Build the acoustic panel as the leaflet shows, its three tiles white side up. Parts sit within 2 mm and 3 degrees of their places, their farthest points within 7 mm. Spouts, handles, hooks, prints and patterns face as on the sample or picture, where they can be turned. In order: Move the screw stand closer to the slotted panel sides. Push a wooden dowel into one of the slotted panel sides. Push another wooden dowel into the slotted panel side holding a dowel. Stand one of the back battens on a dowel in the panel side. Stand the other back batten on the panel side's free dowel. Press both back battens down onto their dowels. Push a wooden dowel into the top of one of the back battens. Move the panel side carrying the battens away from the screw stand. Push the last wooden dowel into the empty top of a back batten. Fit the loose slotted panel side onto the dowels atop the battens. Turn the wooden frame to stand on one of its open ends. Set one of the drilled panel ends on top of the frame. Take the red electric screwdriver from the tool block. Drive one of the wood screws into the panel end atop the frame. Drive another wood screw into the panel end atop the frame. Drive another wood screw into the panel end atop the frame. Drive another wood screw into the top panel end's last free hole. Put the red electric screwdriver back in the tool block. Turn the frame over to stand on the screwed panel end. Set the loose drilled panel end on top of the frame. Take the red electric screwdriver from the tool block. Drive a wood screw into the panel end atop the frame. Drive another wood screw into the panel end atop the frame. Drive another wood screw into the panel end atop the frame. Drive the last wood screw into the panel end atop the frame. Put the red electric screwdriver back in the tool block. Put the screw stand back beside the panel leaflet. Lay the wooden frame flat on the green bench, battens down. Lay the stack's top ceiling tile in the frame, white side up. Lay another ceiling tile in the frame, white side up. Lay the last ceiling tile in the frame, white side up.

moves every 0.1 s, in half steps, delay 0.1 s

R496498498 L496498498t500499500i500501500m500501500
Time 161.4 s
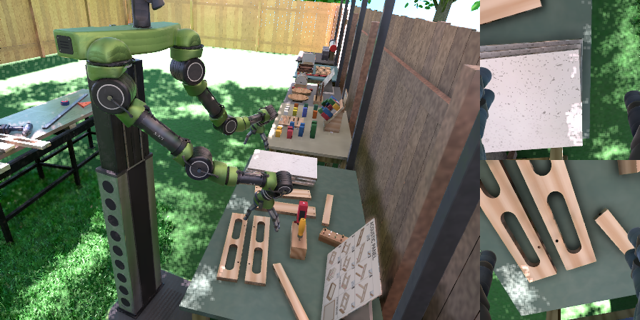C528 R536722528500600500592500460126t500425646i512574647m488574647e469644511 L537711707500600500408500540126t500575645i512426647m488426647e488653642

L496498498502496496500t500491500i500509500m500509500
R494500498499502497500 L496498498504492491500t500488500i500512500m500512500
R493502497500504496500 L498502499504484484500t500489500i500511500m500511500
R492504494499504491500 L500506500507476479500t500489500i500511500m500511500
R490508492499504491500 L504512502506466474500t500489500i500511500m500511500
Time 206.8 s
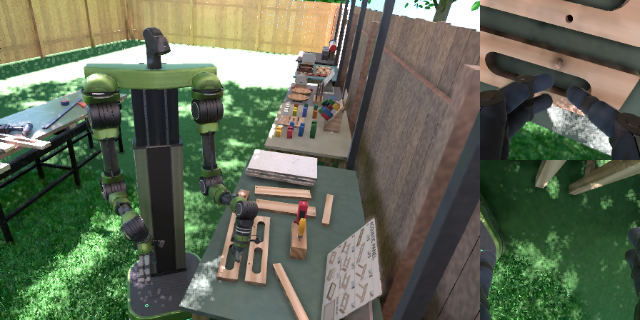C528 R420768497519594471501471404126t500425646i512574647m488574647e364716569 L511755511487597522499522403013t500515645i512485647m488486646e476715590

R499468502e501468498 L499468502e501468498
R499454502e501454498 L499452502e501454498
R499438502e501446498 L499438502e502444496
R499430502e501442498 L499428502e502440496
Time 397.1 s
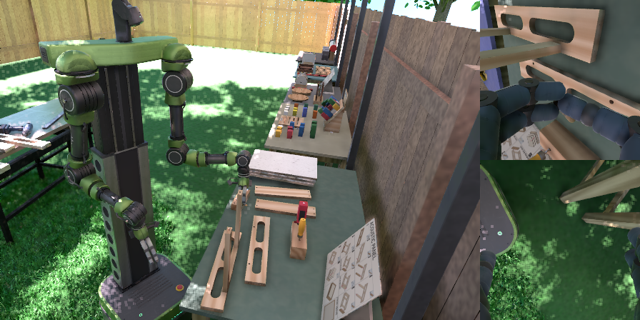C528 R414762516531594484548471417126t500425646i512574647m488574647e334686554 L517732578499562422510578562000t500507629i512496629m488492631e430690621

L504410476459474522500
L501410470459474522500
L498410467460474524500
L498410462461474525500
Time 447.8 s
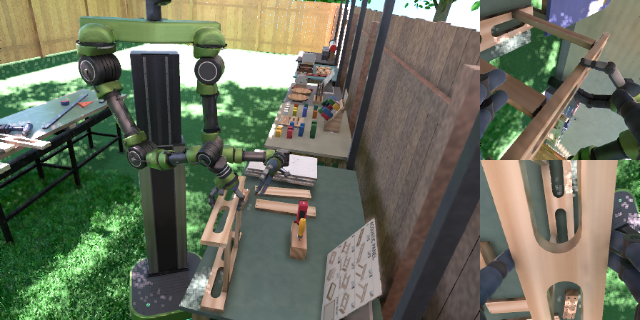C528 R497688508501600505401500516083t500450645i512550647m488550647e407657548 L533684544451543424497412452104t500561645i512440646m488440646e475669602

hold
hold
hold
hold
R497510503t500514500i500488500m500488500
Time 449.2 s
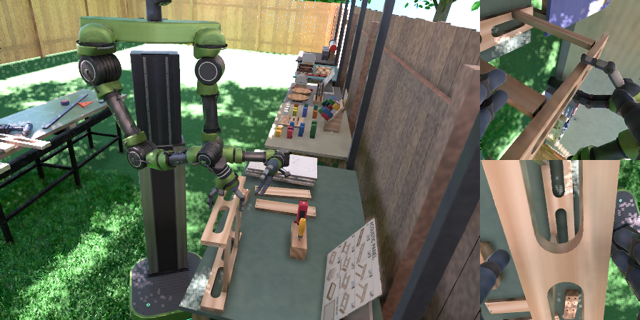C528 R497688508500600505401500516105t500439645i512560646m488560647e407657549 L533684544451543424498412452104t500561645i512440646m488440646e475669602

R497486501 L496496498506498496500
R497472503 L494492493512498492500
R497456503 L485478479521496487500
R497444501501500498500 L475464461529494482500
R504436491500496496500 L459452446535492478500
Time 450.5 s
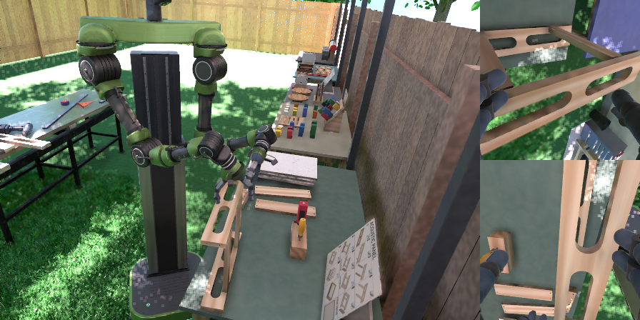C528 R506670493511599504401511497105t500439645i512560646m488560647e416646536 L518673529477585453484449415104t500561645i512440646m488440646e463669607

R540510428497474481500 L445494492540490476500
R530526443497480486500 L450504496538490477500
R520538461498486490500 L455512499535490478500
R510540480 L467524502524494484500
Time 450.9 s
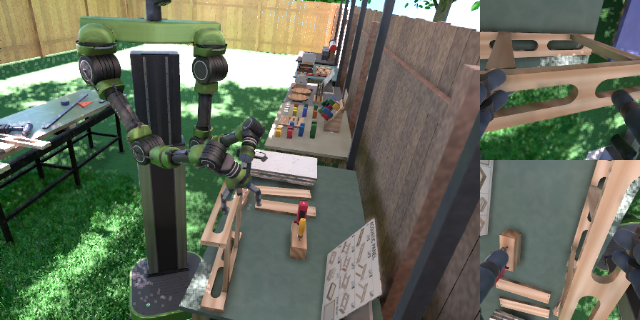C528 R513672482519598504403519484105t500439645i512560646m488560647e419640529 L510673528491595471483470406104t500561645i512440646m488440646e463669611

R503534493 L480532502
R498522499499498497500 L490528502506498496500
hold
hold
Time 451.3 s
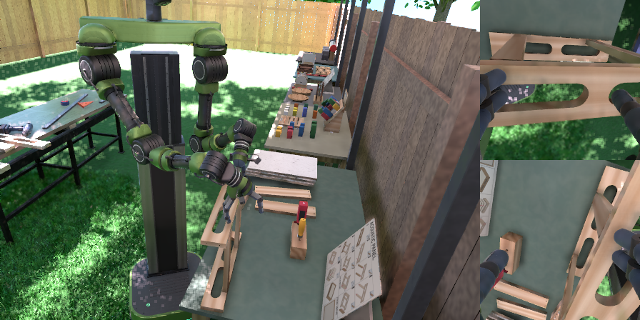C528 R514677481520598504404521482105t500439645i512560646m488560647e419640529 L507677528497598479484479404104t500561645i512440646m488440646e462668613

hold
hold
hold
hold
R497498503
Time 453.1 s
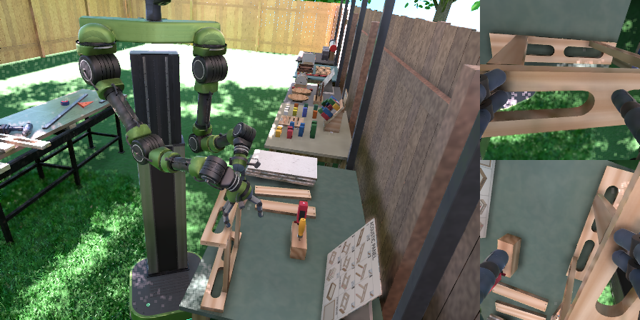C528 R514681481520598504404520482104t500439645i512560646m488560646e419640529 L508681528498598480484480403104t500561645i512440646m488440646e461668614

R502534501t500500501 L500534496i500500501
R502536501 L498536495m500500501
R502540501i500500501m500500501 L498540495495502502500
R499540502 L499540497i500500502
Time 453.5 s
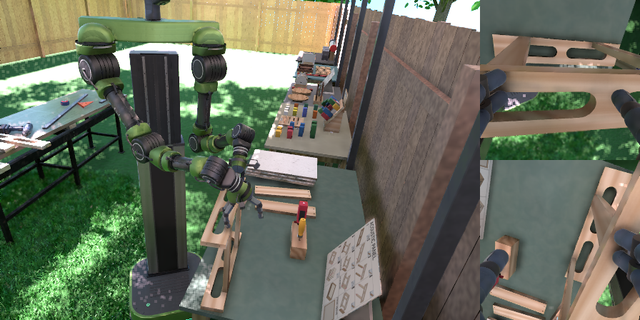C528 R514682481518598503403519482105t500438646i512560646m488561646e420639528 L507682528499599483484483403104t500561645i512440646m488440646e462668614

R500540500 L500540496
Rm500499502 Lm500499502
Li500499502
Rm500499502 L502538496
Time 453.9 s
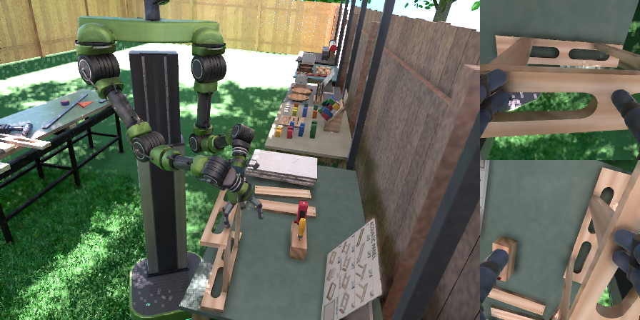C528 R514682481517599502403517482105t500439646i512560646m488560646e421638528 L507682528500599485484485402104t500561645i512440646m488441646e463668613

Ri500500502 Lm500499502
Li500499502
R500542500m500499502 Lm500498502
R500546500
Li500498501
hold
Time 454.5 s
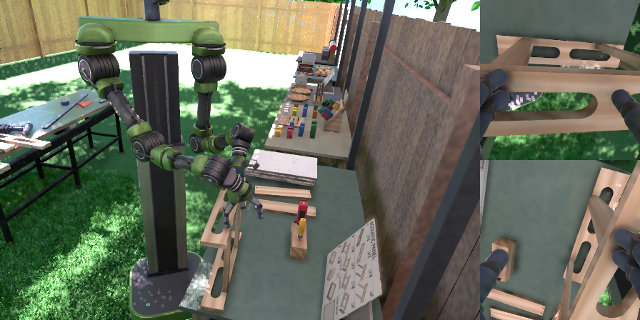C528 R514682481516599502403516482105t500439646i512560647m488561647e421638528 L507682528500599485484485402103t500561645i512441647m488441647e463669613

Li500497501m500497501
R500546500
Rm500498502
Ri500499501 Lm500496501
R500542500 L502538496i500497500
R498526499 L502530496i500496500
R497502501m500498501 L501520498m500496500
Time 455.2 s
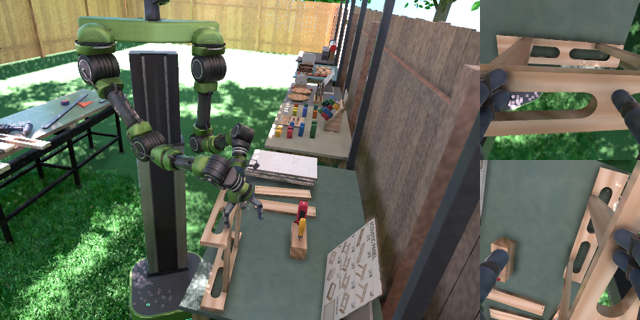C528 R514682481516599502403516482104t500439646i512560647m488560647e421638528 L507682528499599485484485402104t500561645i512440647m488441647e463669613

R498476499m500498501 L503504499
R494452500 L502490501
R473438502495496487500i500501499 L499474502
R445438508487494484500m500501499 L497460507i500499500
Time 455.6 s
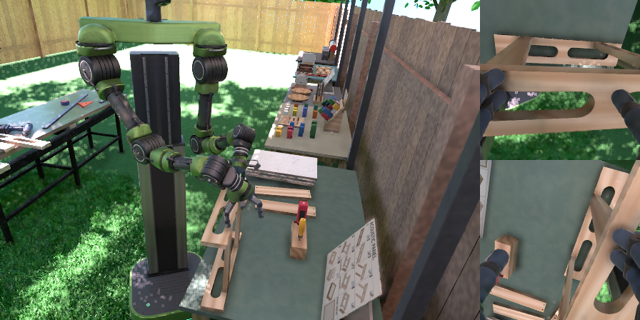C528 R514678480519598503404520482103t500439646i512559648m488559648e419640529 L508682527498598483484483403107t500561645i512437647m488437647e462669613

R409462512475490481500 L494450508i500501500m500501500
R385484511471488477500 L491448507i500503500m500503500
R404498508475490483500 L492462503
R438504505
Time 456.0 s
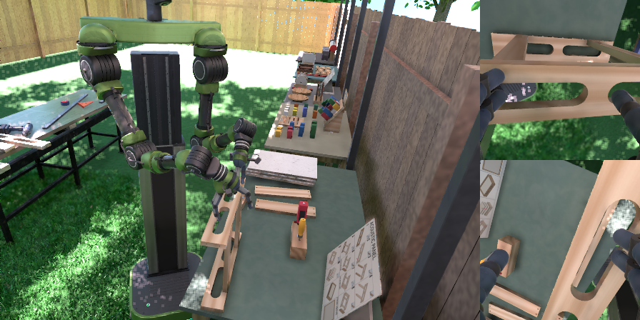C528 R500673481529595492407526474104t500439646i512560647m488559647e406652535 L507674528497598479484479404105t500561645i512439647m488439647e463669612

hold
R493502501498500499500
hold
hold
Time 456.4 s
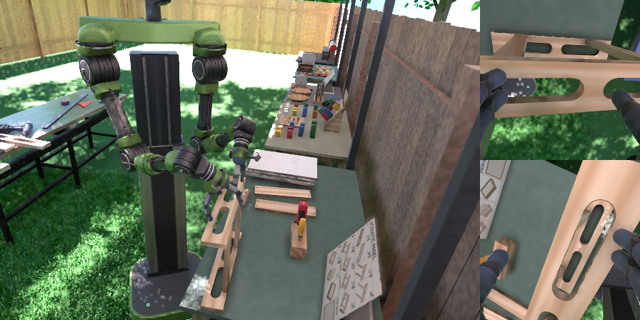C528 R497673481531594489408527472104t500439646i512560647m488560647e403655537 L508673528497598480484479404105t500561645i512440647m488440647e464669611

R497500503 L497500503
hold
R496502500
R496504500 L496502500
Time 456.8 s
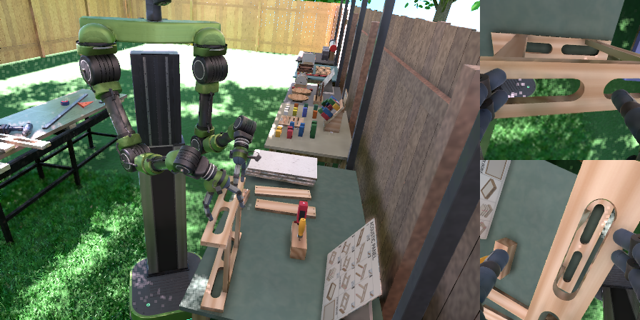C528 R497673481531594489408527472104t500439646i512560647m488560647e403655537 L507673528497598479484479404105t500561645i512440647m488440647e464669611

hold
hold
hold
hold
R457508504486496492500t500503500i500496500m500496500 L481492494503504503500t500495501i500503500m500503500
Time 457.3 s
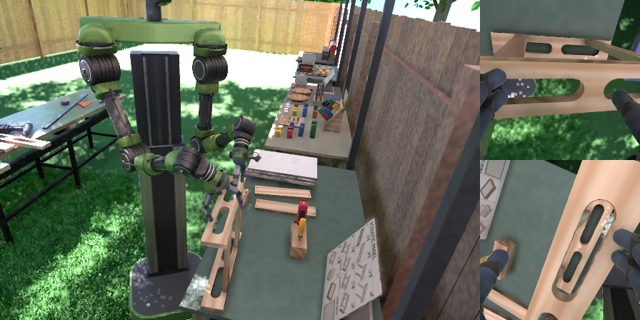C528 R497674481531594489408527472104t500439646i512560647m488560647e403655537 L507673528497598479484479404105t500561645i512440647m488440647e464669611

R422518507475490483500t500511500i500488500m500488500 L464486487506510507500t500487501i500511500m500511500
R390528509464488477500i500488500 L442488483507516509500i500511500m500511500
R381532511459486474500t500511500i500488500m500488500 L426496485509520510500t500489500i500511500m500511500
R383536510456486475500t500511500i500488500m500488500 L416506489507522509500t500490500i500511500m500511500
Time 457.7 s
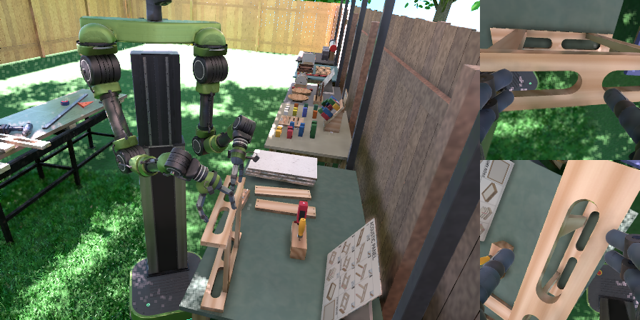C528 R487677481539590480412530465084t500448646i512549647m488549647e390663546 L503672526493598482480481404084t500550646i512449647m488449647e466669609

R391540511454486475500t500511500i500488500m500488500 L414514495508524508500t500489500i500511500m500511500
R404544512454488475500t500511500i500495500m500495500 L415520502508524508500t500490500i500511500m500511500
R412550514453488476500t500504500i500495500m500495500 L415522506507524505500t500489498i500508499m500508499
R424554512453488476500i500499500m500499500 L417526511507522505500t500498500i500502500m500502500
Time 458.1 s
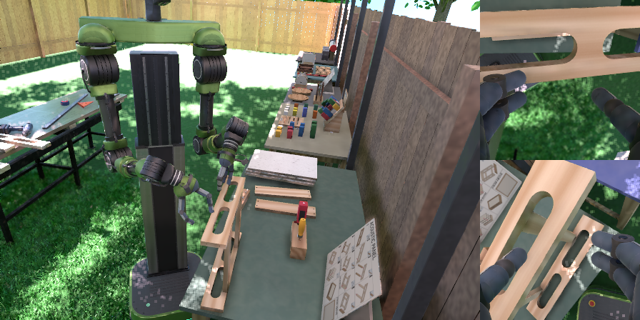C528 R471682482552577463419532451061t500461646i512538647m488539647e374669561 L490674525487598488469484406059t500538646i512462647m488461647e466669612

R435558512453488478500t500508498i500492499m500492499 L419526514505522504500t500490498i500508499m500508499
R448562511453490478500t500503500i500498500m500498500 L419528518505522504500t500502500i500501500m500501500
R461564512451492478500t500510498i500493499m500493499 L420530521504524502500
R476566512451494478500t500498500i500502500m500502500 L420530526504524502500
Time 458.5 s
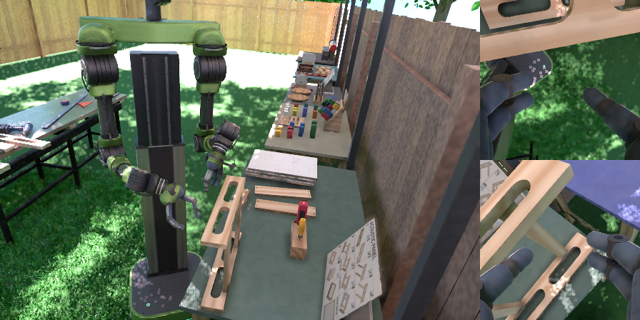C528 R462691484563560450426528439052t500465645i512534646m488534646e364670573 L477678527484598492458486410049t500533645i512466646m488466646e466668617

R490568513450494479500 L421532528503524499500
R506570511450494479500 L422532531503526499500
R521570513449494481500 L426532532503526499500
R532566511449496481500 L432528533503526499500
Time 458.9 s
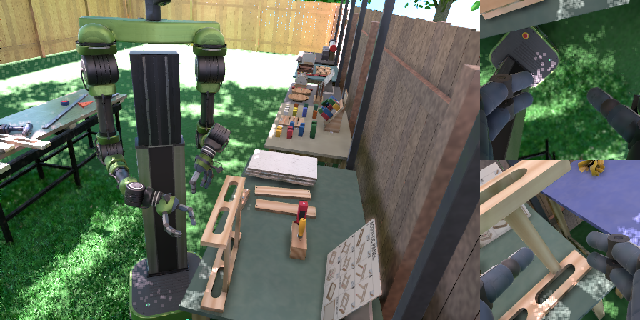C528 R461701485570538440431519431054t500464645i512535646m488535646e362669577 L465683531484599496447488416054t500536645i512465646m488465646e467667624

R541560510449496481500 L442526530503524499500
R540550508451496482500 L454520527504522502500
R536538506455494484500 L466514519504520502500
R524524504463494485500 L479508513504516502500
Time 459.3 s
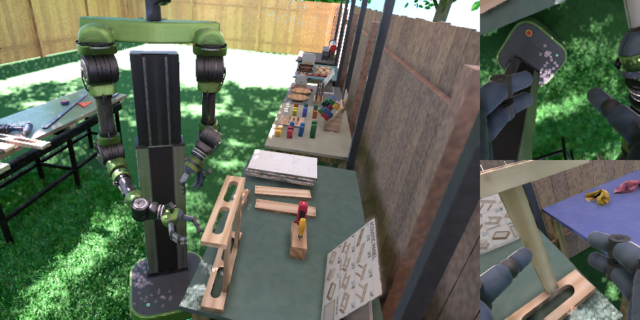C528 R467710486575512435434506425055t500464645i512535646m488535646e365670571 L456687535484599500436490424054t500536645i512465646m488465646e469666628

R514512503472496489500 L488506508502512501500
R506506502482498492500
hold
hold
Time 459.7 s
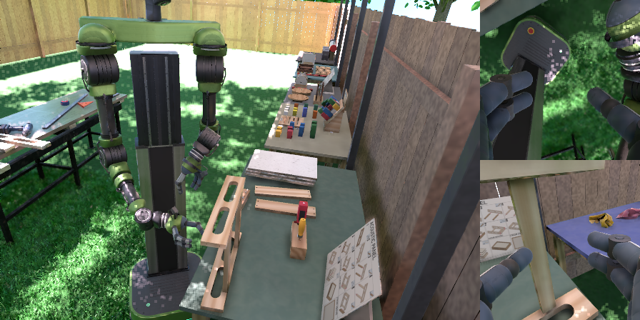C528 R469711486576501435435501424055t500464645i512535646m488535646e368669568 L455688536484599502432491427054t500536645i512465646m488465646e469666628

hold
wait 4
R499498502 L499498502
R501496503 L501498503
hold
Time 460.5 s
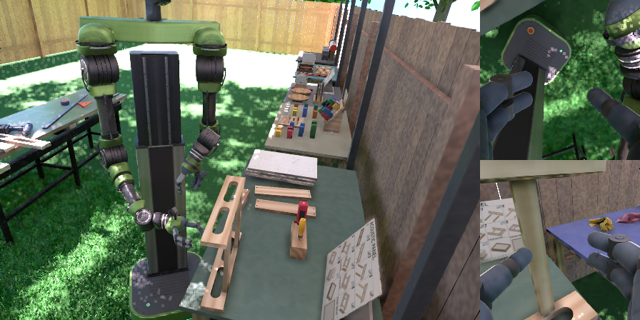C528 R470711486576500435435500424055t500464645i512535646m488535646e368669568 L455688536484599502432491427054t500536645i512465646m488465646e469666628

hold
hold
hold
B502495507
B506485519
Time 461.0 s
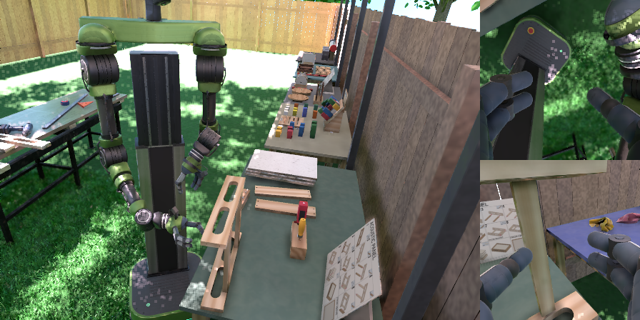C528 R470711486577500436436500423055t500464645i512535646m488535646e368669567 L455688536484599502432490427054t500536645i512465646m488465646e469666628

B511472535
R493500495 B516460548
B521451560
B525444569
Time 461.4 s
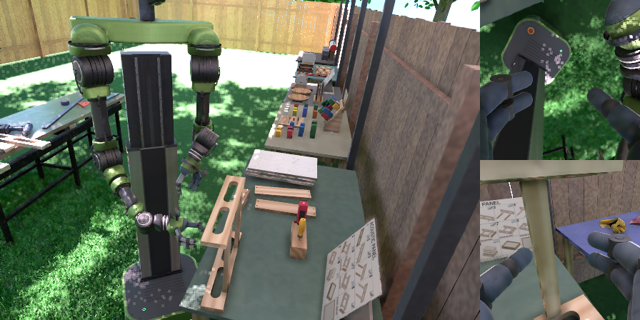C528 R473711485584500446446500416055t500464645i512535646m488535646e361669552 L452688533484599500442490419054t500536645i512465646m488465646e454666624

B527440576
B528438579
B527439578
B526443573
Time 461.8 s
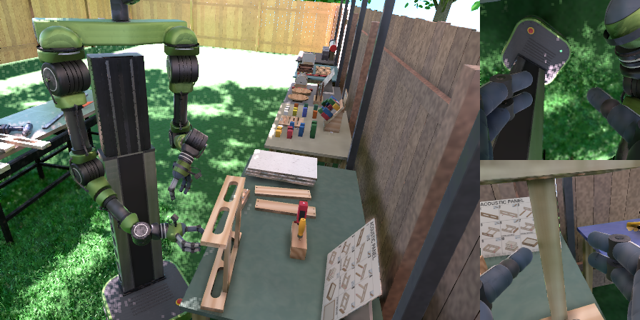C528 R477711482594500466466500406055t500464645i512535646m488535646e355669523 L446688523485599496461491408054t500536645i512465646m488465646e428666614

B523449566
B519456556
B514466543
B509477528
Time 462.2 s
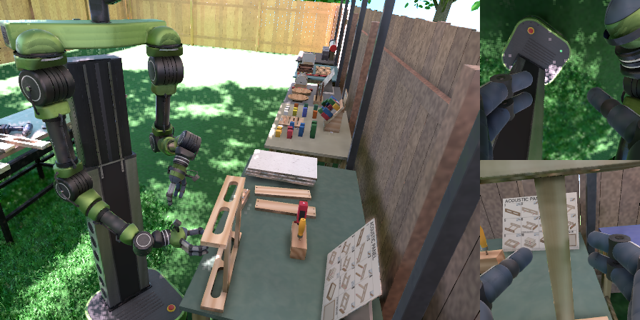C528 R482711480598500481481500402055t500464645i512535646m488535646e354669501 L444688516485599494477491403054t500536645i512465646m488465646e412666604

B504490513
hold
hold
hold
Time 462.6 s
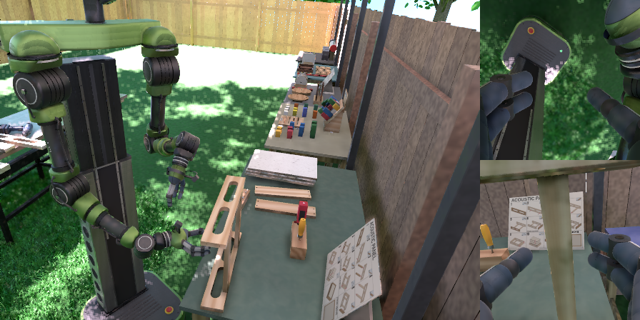C528 R483711481599500484484500401055t500464645i512535646m488535646e354669499 L445688516485599493479490403054t500536645i512465646m488465646e409666602

hold
hold
hold
hold
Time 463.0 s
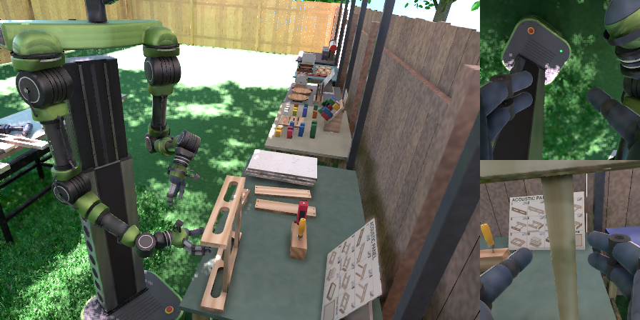C528 R483711480599500484484500401055t500464645i512535646m488535646e354669499 L445688516485599494479491403054t500536645i512465646m488465646e410666602

hold
hold
hold
R499508502e500508500 L499508502e500508500
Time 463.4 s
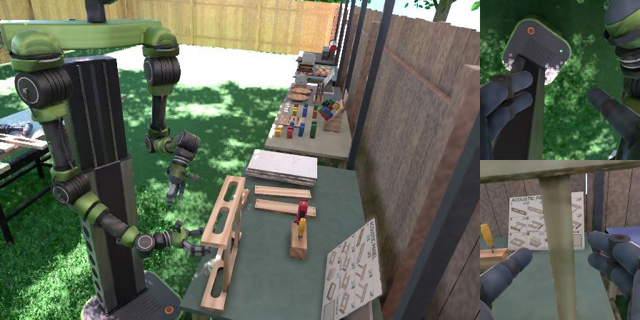C528 R483711481599500484484500401055t500464645i512535646m488535646e354669499 L445688516485599494479490403054t500536645i512465646m488465646e409666602

R498522499e500524500 L498522499e500524500
R498542499e500540500 L498542499e500540500
R498560499e505552498 L497560501e498552504
R497566501e505558498 L497568501e498556504
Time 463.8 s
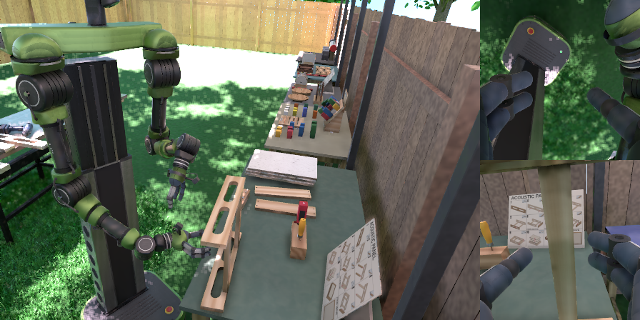C528 R483716480599500484484500401055t500464645i512535646m488535646e354674498 L445693516485599494479491403054t500536645i512465646m488465646e409671602

R497566501e504560500 L497566501e498558504
R497562501e503560499 L497562501e499560502
R499560502e500560500 L497560501e500560500
R497554501e497560501 L497554501e501562498
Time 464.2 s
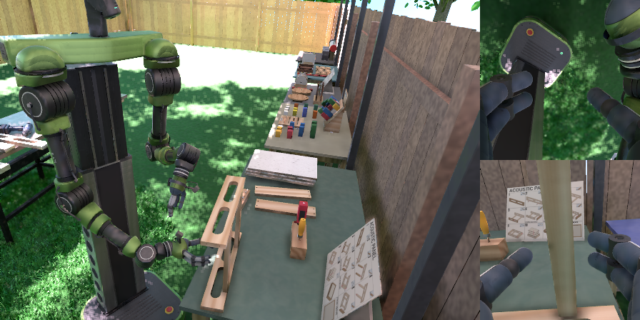C528 R483727480599500484484500401055t500464645i512535646m488535646e355683498 L445704516485599494479490403054t500536645i512465646m488465646e409679602

R497538501e492554503 L497540501e502556494
R497522501
hold
hold
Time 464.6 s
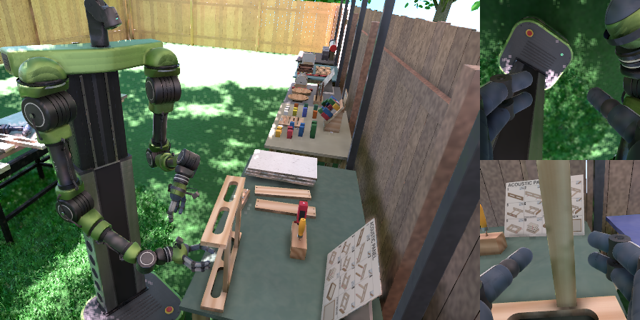C528 R483731480599500484484500401055t500464645i512535646m488535646e354690499 L445708516485599494479490403054t500536645i512465646m488465646e410686602

hold
hold
L499500502505502493500
R500498500 L500502500510506487500
R498498499 L504504502515512478500
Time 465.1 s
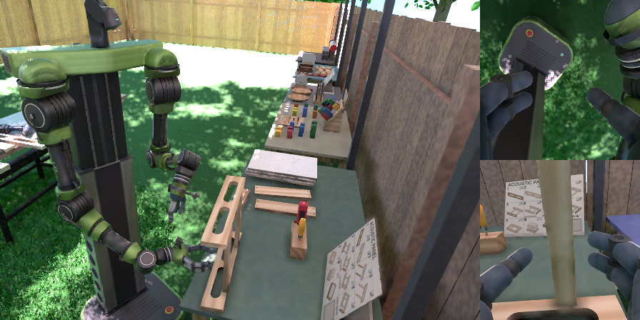C528 R483731481599500484484500401055t500464645i512535646m488535646e354690499 L445708516487599495478492403054t500536645i512465646m488465646e410686602

R498498499501500498500 L510508502520516472500
R496498498 L516512504526522468500
R494498500 L524518505529524467500
L529522508530528465500
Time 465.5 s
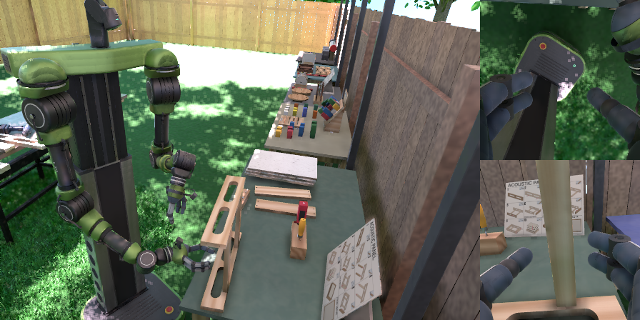C528 R483731480599499484484500401055t500464645i512535646m488535646e354690498 L447709517501600506470506405054t500536645i512465646m488465646e415688599

R493500501 L535526510531530467500
R493500501 L539528512531530467500
R492498503 L540530512532532470500
R490498502 L542530513532532470500
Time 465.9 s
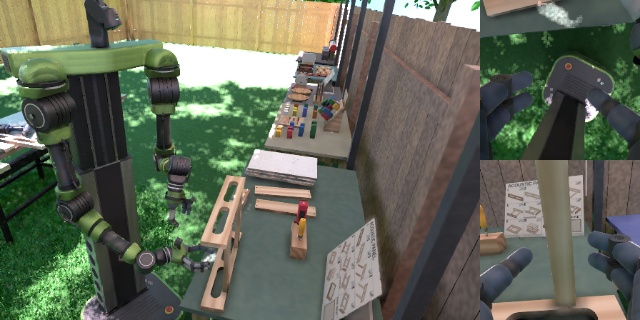C528 R482731480599499484484500401055t500464645i512535646m488535646e353690499 L453713518520596520459527413054t500536645i512465646m488465646e419688595

L544532514533534472500
R490500502 L545532516535534473500
L545534516534534475500
R490500502 L545532516534534475500
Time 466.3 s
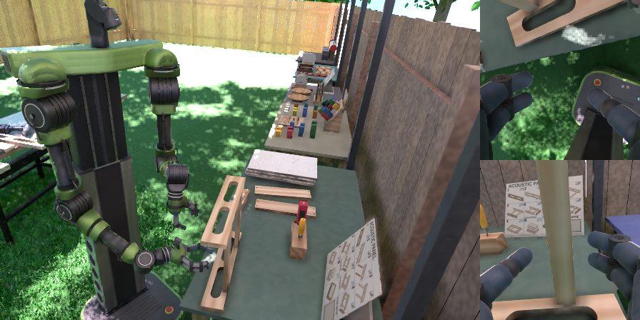C528 R481731480599499484484500401055t500464645i512535646m488535646e352690499 L460718521538587531450547427054t500536645i512465646m488465646e420689593

R490500502 L544532518535534478500
R490500502 L544532518535534478500
R492500503 L542532519536534480500
R494500504 L542530519536534480500
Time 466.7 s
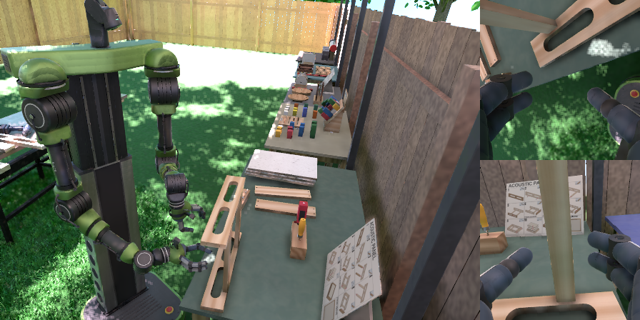C528 R480731481599499484484500401055t500464645i512535646m488535646e351690499 L467723523553575538446565447054t500536645i512465646m488465646e421689591

L540528519537536483500
R498500504 L539528520537536483500
R501498503 L537526520539536484500
R506498502 L535526521539534484500
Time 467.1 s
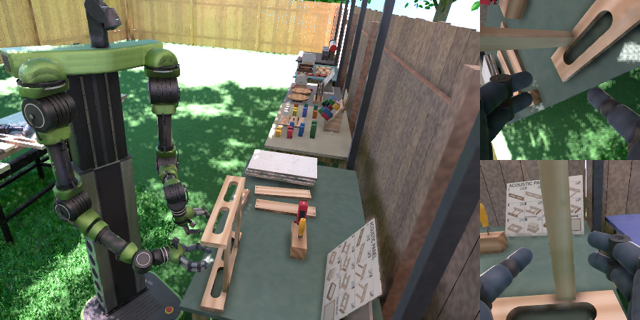C528 R479732481599499484484500401055t500464645i512535646m488535646e351690500 L474727526567562540445578471054t500536645i512465646m488465646e422689591

R506498500 L535524521541534484500
R508500501 L533524520540534486500
R507500499 L532522522540532486500
R506500500 L528520520540532486500
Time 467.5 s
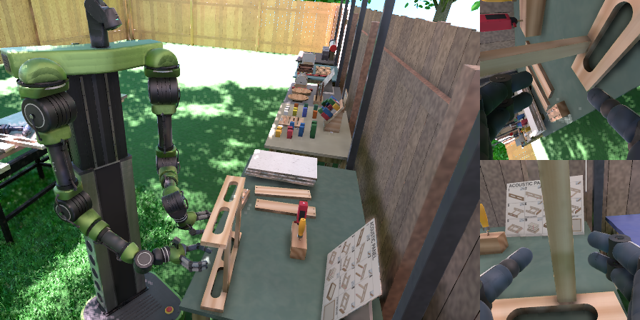C528 R480732481599499484484500401055t500464645i512535646m488535646e352690499 L480731529579548539449586499054t500536645i512465646m488465646e422689591

R506498500 L528520522541532489500
R506498500 L526518521541532489500
R506498500 L523516523543532490500
R506498500 L521514522543532490500
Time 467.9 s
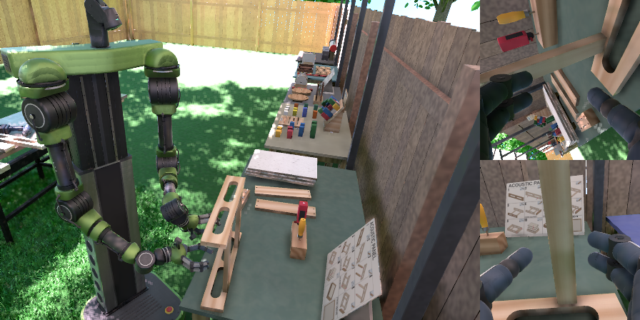C528 R482732481599499484484500401055t500464645i512535646m488535646e353690499 L485733532587535534456586525054t500536645i512465646m488465646e422689592

R506498500 L519512521543532490500
R506498500 L517512522543530490500
R504500500 L517510522543530490500
R504500500 L515508521545530490500
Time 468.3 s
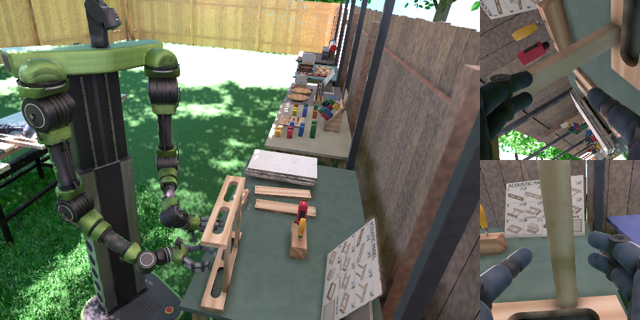C528 R483731481599499484484500401055t500464645i512535646m488535646e354690498 L488735535594523526467580551054t500536645i512465646m488465646e421689594

R504500500 L512506522545528490500
R504498500 L511504522547528491500
R504498500 L508502523547526491500
L506500522547526491500
